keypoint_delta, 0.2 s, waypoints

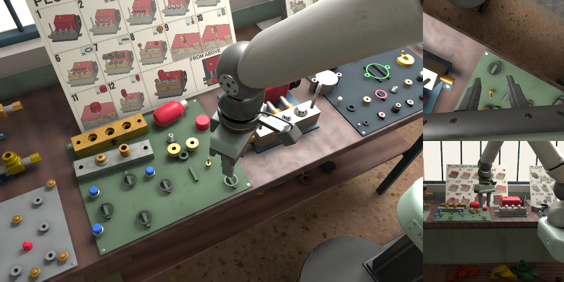R 50 540 355, 0 100 0, -49 0 -87, 39. Camera 621, 1 80 60, 100 -1 0

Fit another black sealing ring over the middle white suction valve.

R501524499500500499495500502
